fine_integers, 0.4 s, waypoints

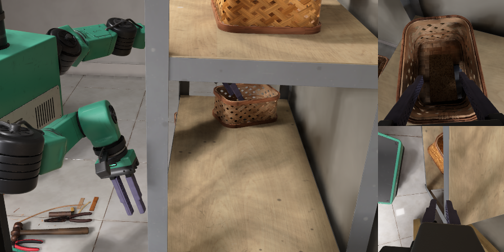R 361 24 657, 31 7 -95, 93 17 32, 18. L 406 727 665, 40 37 -84, 67 -74 0, 73. Camera 768 -787 1312, -30 85 -44, 94 34 3
36150,2439,65666,18676,22448,3760,1829,40608,72727,66454,-26419,-10159,-7775,7264

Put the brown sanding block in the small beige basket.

36154,2414,65667,18677,22449,3769,1829,38763,70478,72227,-26447,-10211,-7910,7963
